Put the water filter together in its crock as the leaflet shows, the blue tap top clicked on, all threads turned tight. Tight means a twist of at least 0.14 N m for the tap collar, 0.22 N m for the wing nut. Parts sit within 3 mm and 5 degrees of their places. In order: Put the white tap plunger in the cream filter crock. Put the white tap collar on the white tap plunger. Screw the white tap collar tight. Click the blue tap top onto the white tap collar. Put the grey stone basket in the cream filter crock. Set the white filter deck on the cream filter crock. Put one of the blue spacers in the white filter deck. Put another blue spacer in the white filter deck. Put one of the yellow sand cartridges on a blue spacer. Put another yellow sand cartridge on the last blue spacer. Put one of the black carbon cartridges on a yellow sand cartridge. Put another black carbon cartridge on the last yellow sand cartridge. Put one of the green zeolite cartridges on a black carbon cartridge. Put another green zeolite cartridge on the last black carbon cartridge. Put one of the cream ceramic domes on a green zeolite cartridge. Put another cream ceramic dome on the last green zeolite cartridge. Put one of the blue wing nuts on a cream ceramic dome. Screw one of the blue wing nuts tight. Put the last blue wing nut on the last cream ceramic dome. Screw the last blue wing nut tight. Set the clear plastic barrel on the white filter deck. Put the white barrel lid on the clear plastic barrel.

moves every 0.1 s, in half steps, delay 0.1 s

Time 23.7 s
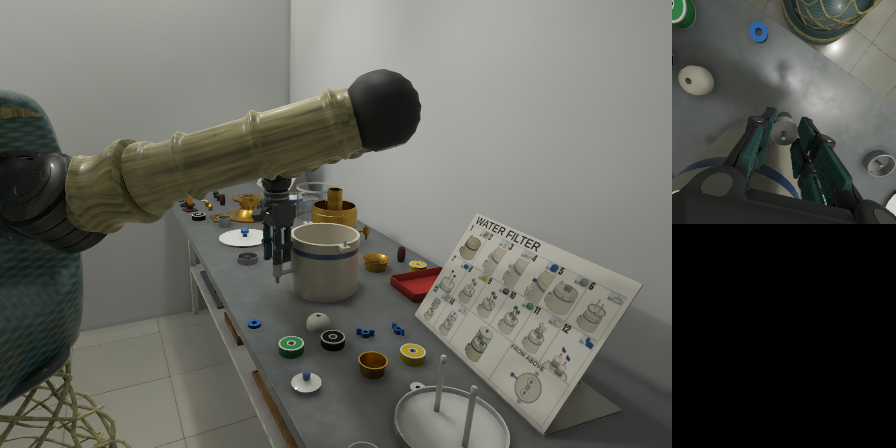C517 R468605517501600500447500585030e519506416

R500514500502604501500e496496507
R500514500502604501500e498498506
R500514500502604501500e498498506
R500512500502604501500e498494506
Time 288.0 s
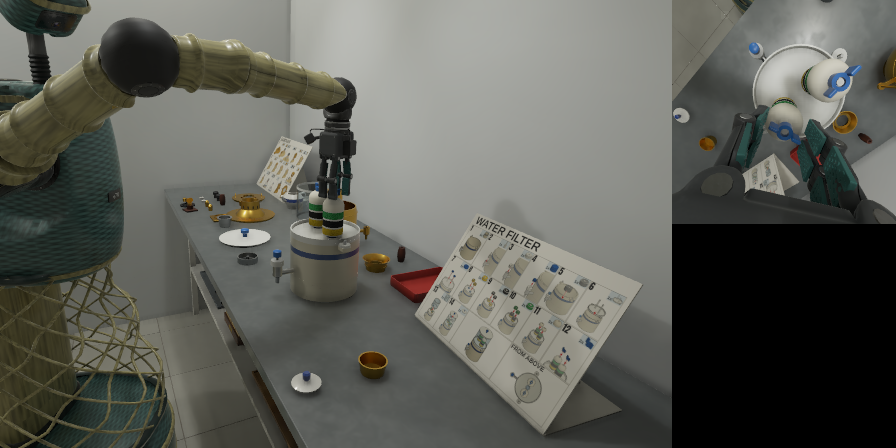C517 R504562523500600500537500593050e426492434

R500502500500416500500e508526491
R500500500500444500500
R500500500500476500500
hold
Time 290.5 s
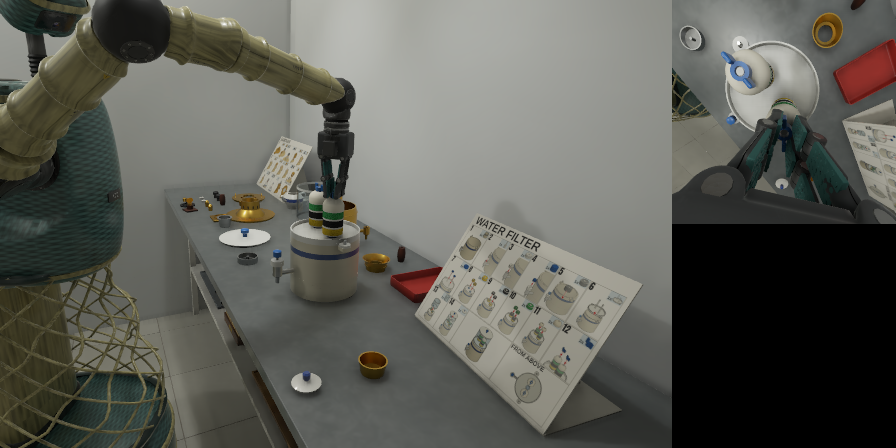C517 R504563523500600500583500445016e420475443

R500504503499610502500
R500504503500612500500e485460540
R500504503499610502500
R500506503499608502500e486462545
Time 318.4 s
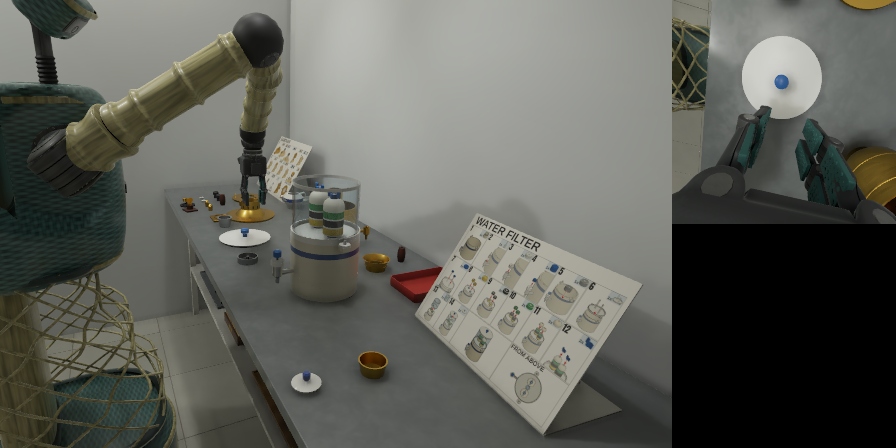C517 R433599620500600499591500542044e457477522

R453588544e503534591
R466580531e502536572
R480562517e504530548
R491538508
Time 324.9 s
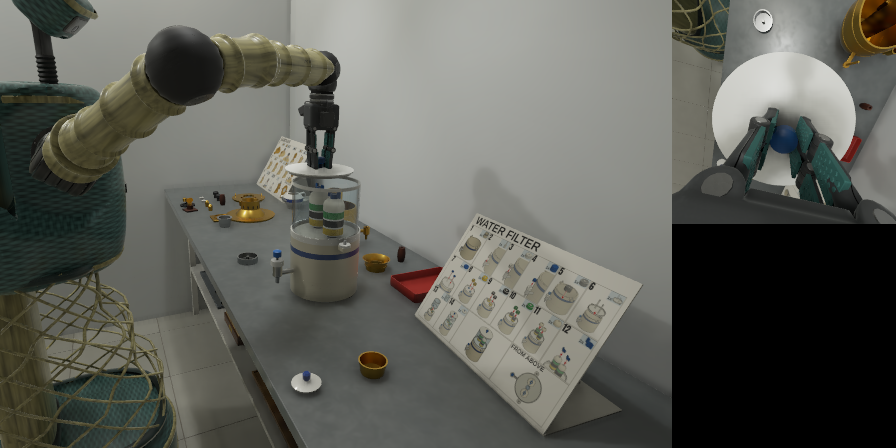C517 R494548540499600500591501542027e443493431

hold
R500500503
hold
R497498503
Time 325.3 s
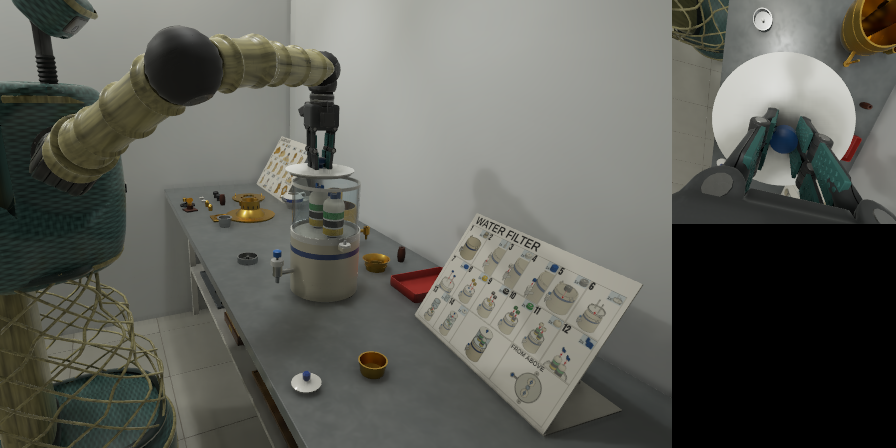C517 R494548540499600500591500542027e443493432

R497498503
R499498504
hold
hold
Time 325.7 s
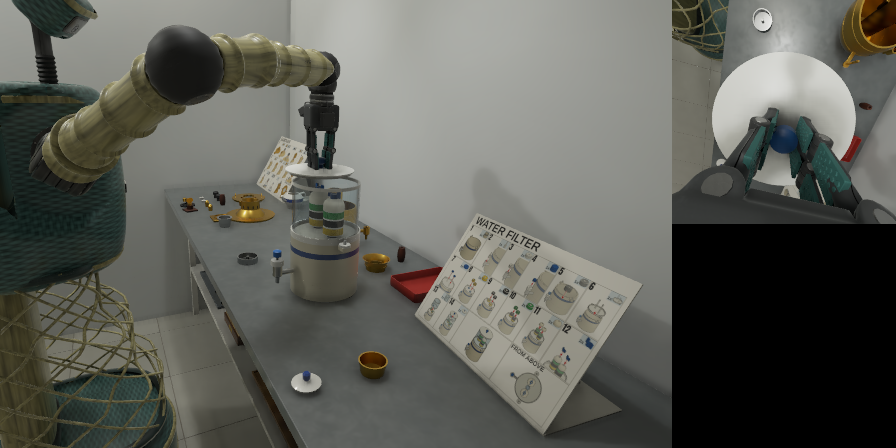C517 R494548541499600500591500542027e443493432

hold
R507502485
R517506473
R523508467
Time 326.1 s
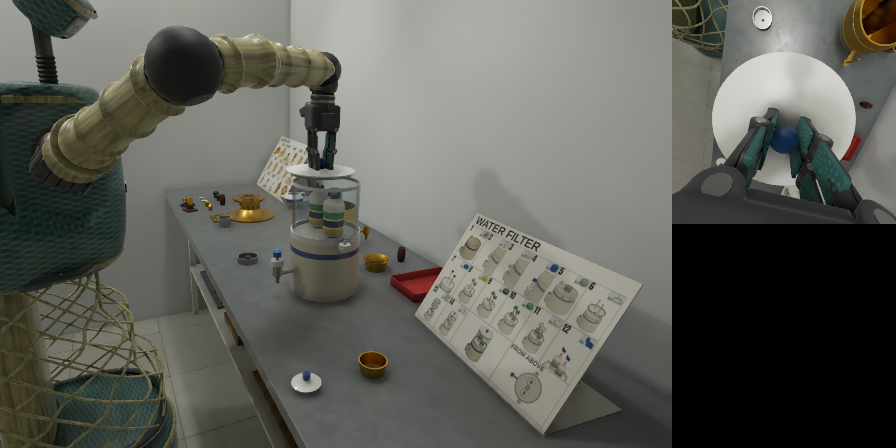C517 R496548538499600500591500542027e442494430

R519508471
R510504485
R501500496
R499504502
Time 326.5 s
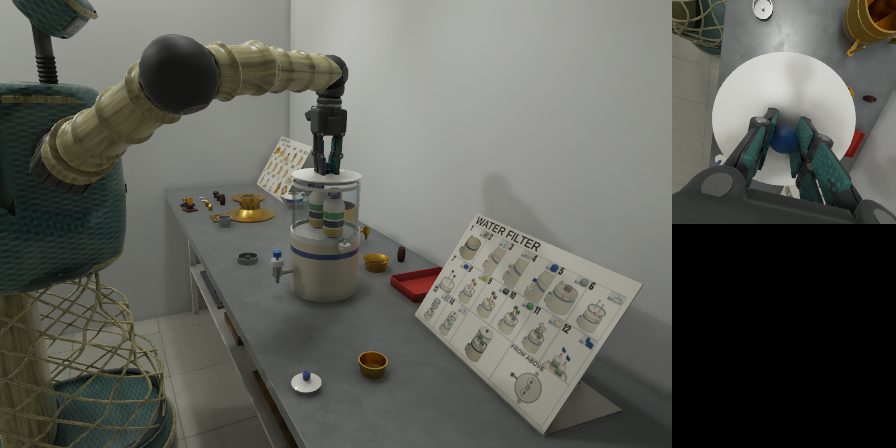C517 R498550534500600500591500542027e442496428

R498512499
R498518499
R500516500
R499508504
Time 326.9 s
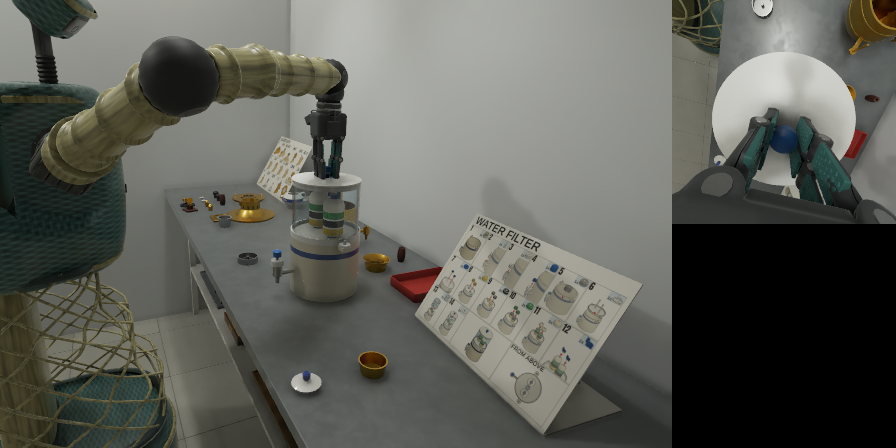C517 R499553533499600500591500542026e442497427

hold
hold
hold
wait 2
R499500502500500500518
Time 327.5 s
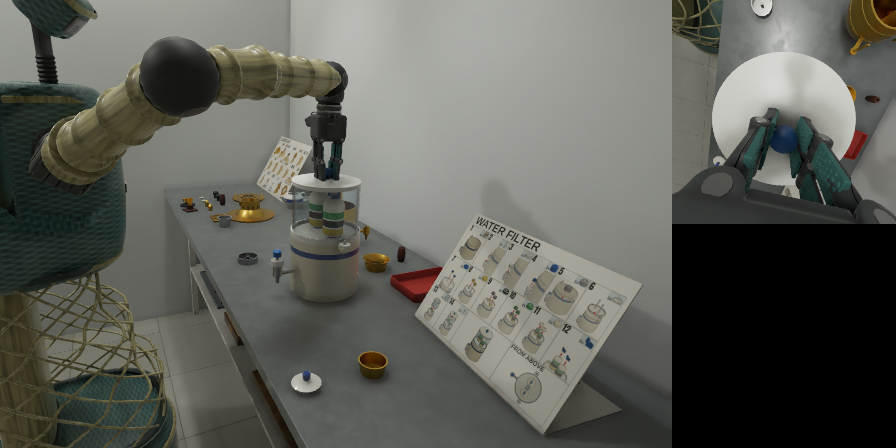C517 R498554534499600500591501542026e442497428

hold
hold
hold
R497486500e500504497
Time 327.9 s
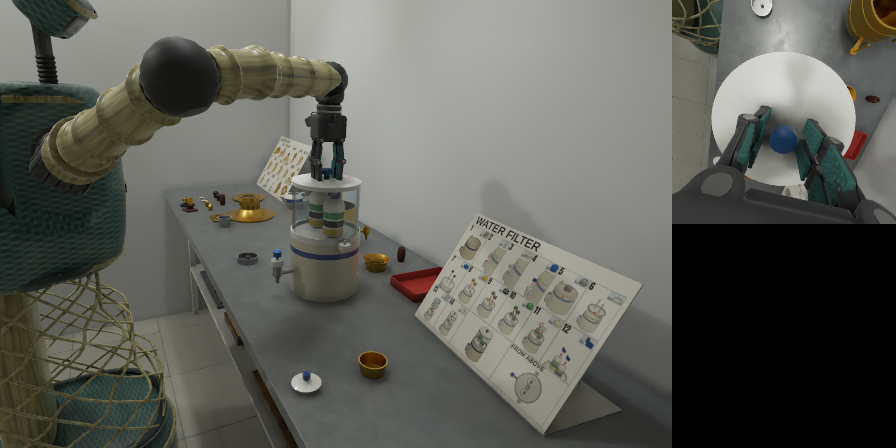C517 R498554534499600500591501542045e442497428

R497462500
R494438501
R487418500
R473416495
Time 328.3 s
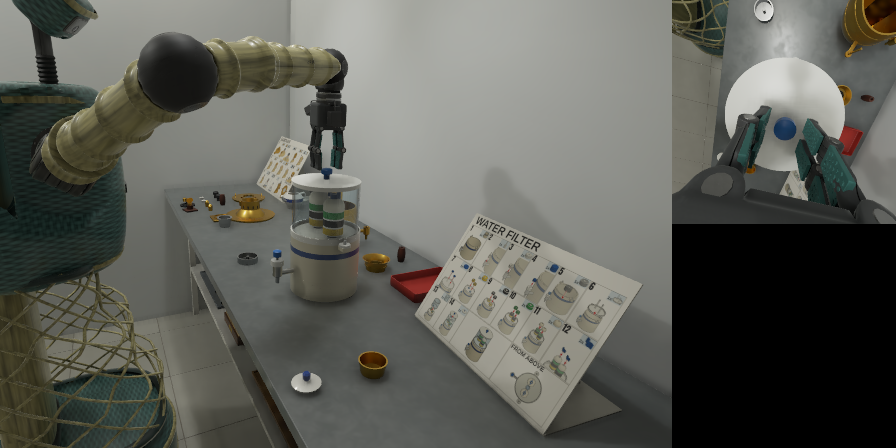C517 R497542533500600500591500542045e441494428

R455422491e480486486
R448436491498500499500
R454452493
R470470496
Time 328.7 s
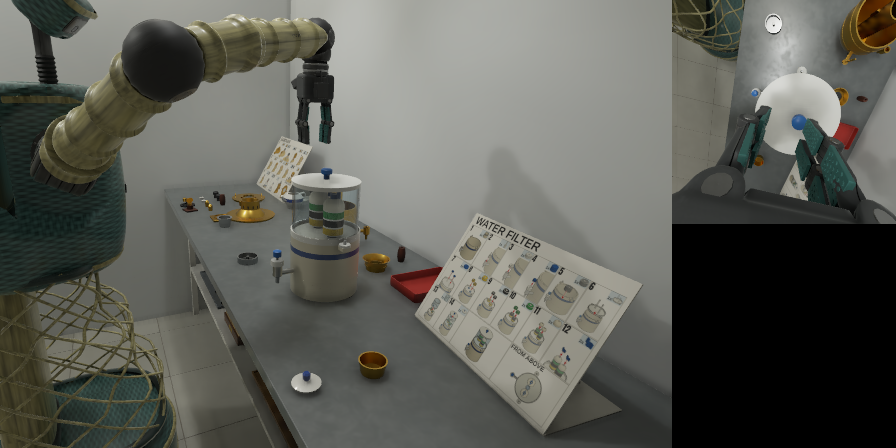C517 R488528531501600500591499542045e436491425

R486486498
hold
hold
R500500500
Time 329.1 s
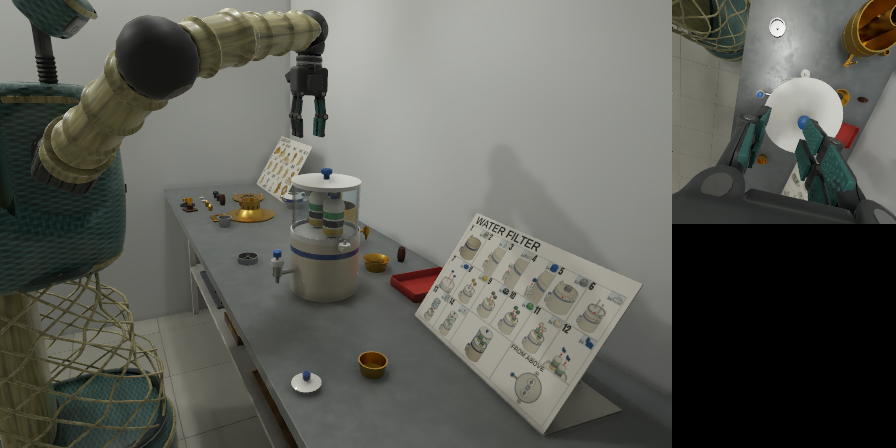C517 R486526531500600500591500542045e436491425

R499500502
hold
R499500502
R497498500
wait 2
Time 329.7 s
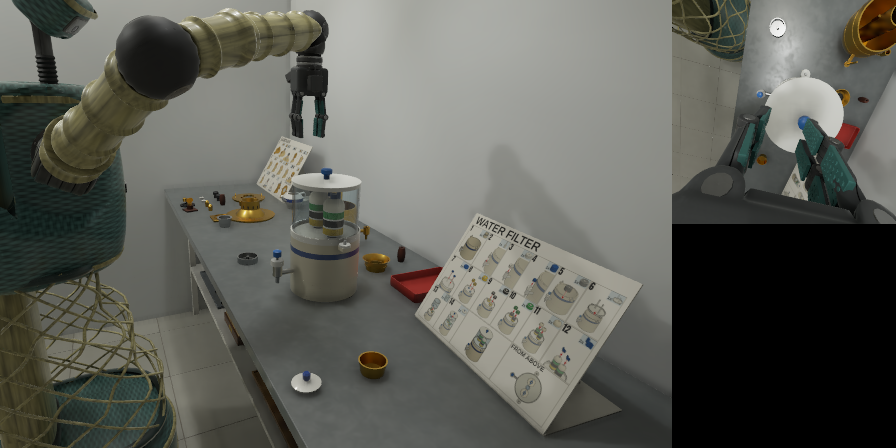C517 R486526531500600500591500542045e435491424

hold
hold
hold
hold
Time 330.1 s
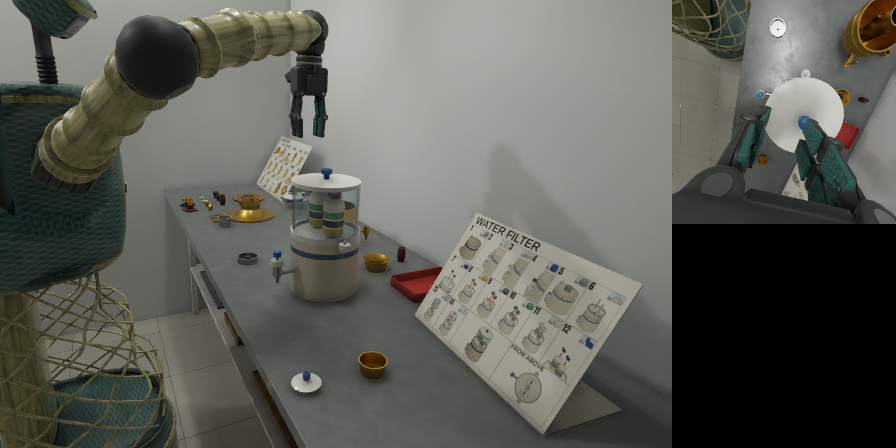C517 R486526531500600500591500542045e435491424

hold
hold
hold
hold
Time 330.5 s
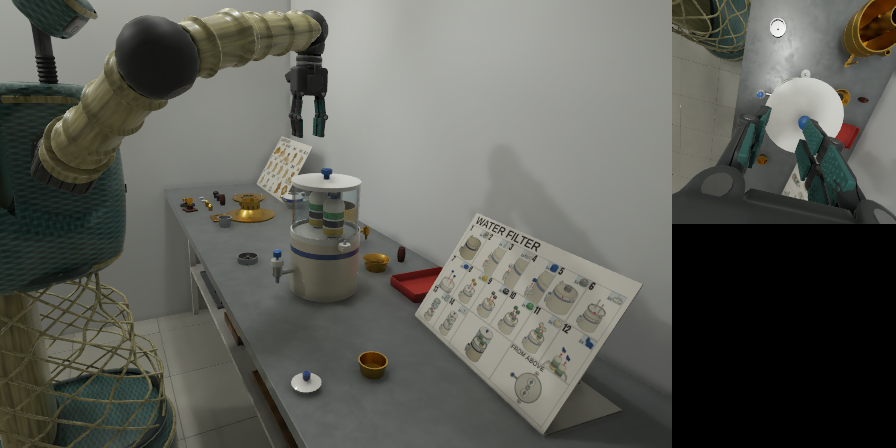C517 R486526531500600500591500542045e436491424

done
